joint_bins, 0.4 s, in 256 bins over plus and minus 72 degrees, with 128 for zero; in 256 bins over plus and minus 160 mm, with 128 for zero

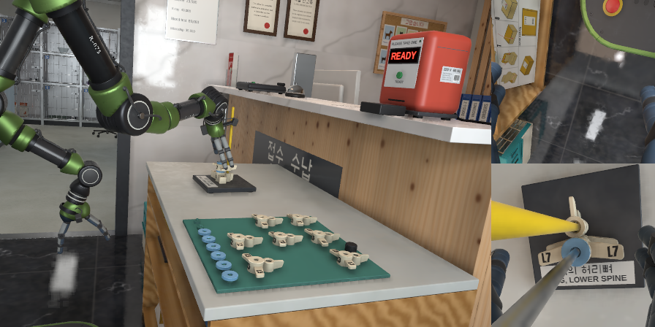R joints -36 29 72 31 -59 113, 612 206 848, 36 13 -93, 1 -99 -14, 124, tips 0 -73 146, 12 69 148, -12 69 148. L joints 4 -33 92 0 -85 0, 165 227 548, 24 2 -97, -97 -7 -24, 126, tips 0 75 145, 12 -74 147, -12 -74 147. Torso joints 583. Base. Camera 172 -1076 1118, 38 90 -21, 93 -36 9

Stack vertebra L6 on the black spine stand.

127 125 134 126 126 131 255 128 127 128 128 130 128 128 130 128 128 128 128 128 128 128 255 128 128 128 128 128 128 128 128 128 128 128 128 128
